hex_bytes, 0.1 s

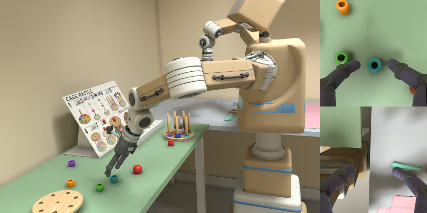R 242 293 1564, -1 100 0, 39 0 92, 60, tips 0 -39 146, 0 38 147. L -194 445 925, -49 85 21, 38 0 92, 42, tips 0 30 146, 0 -29 146. Base. Camera 495, -2 24 97, 100 7 0

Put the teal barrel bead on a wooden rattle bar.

8008008008008008008578008008008008008008038087FE800800800AB1800800800800800800800800800
